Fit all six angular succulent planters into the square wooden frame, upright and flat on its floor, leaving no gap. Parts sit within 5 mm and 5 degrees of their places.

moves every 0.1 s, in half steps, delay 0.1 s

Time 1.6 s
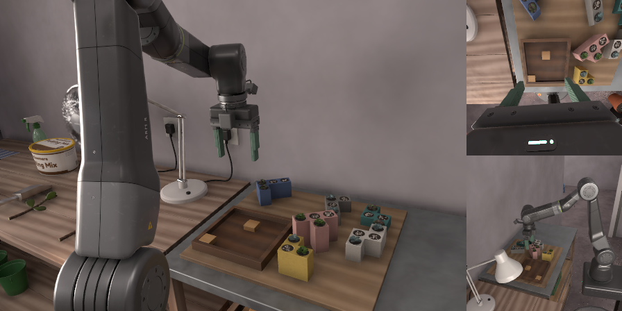C520 R498581464500600500587500451084e459480389

R610526500
R608524500500504498500
R608526498
R606528498500504500500
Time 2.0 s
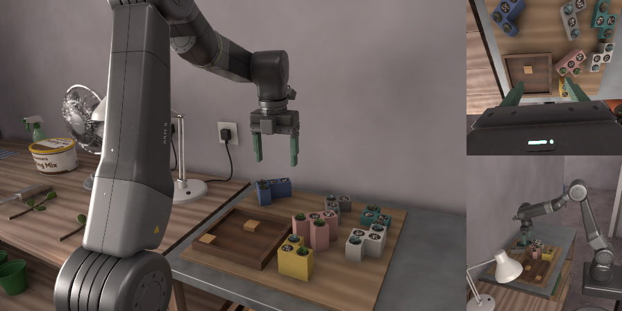C520 R522586464500600500586500449084e470485398

R606530500502504500500
R606530500502504498500
R604534499500504498500
R602536499
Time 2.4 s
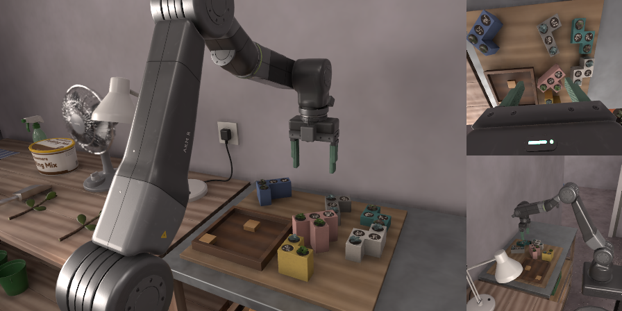C520 R545593464499600500585501447084e484492405

R602540499500504498500
R600544499
R596552500500504498500
R590560499
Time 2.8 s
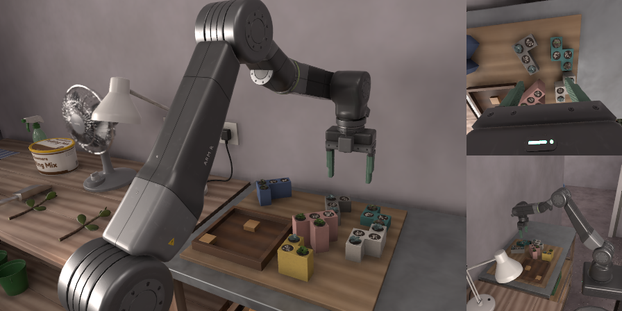C520 R567603464500600500583500445084e499504411

R575564500
R557566499500502500500
R533558498
R514544501
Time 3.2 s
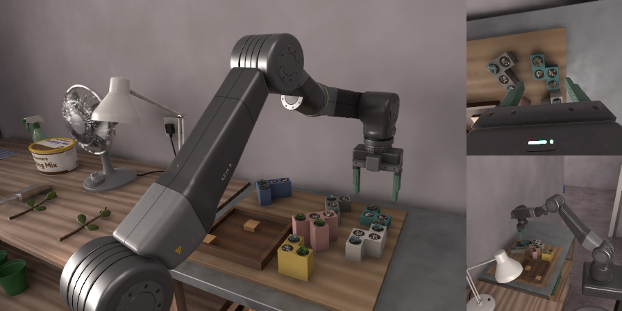C520 R583617464499600500582501443084e512518417

R502524500
hold
hold
hold
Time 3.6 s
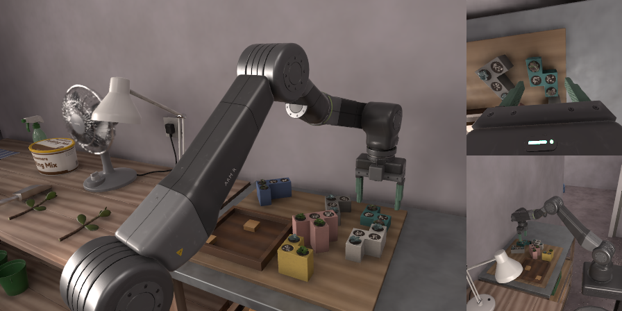C520 R584622464500600500582500443084e515523418

hold
hold
R494496499
hold
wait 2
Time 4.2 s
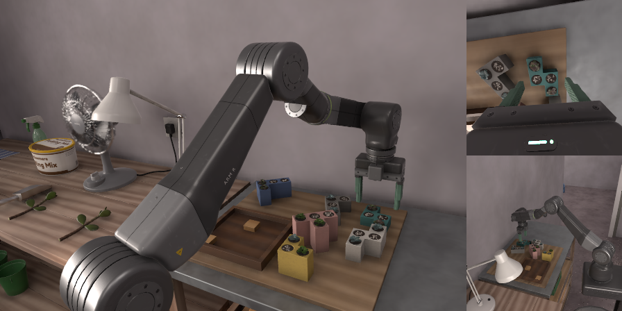C520 R583622464500600500582500443084e514522418

R496514497500500498500
R494532497
R493546497
R494548497
R496540497
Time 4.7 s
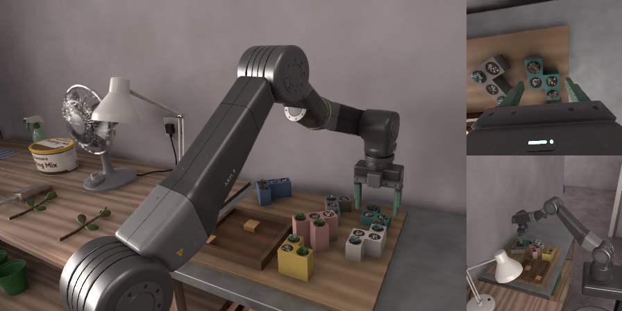C520 R583629464500600500582500443084e515525420

R498526500
R498512500
hold
hold
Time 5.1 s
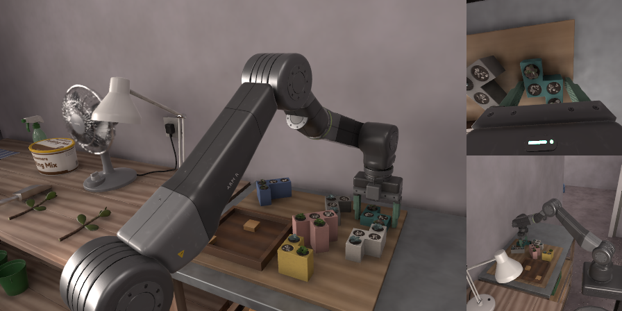C520 R583635464500600500582500443084e516527420

R498498500500500500460
R498498500500500500460
R498498500500500498460
R496496497500500498460
R496498497500500500490
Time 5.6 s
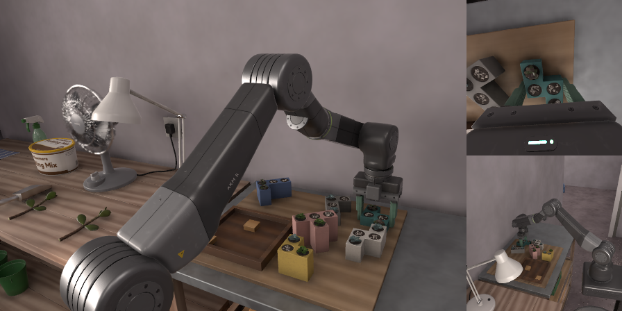C520 R583635464501600500582499443070e516527420

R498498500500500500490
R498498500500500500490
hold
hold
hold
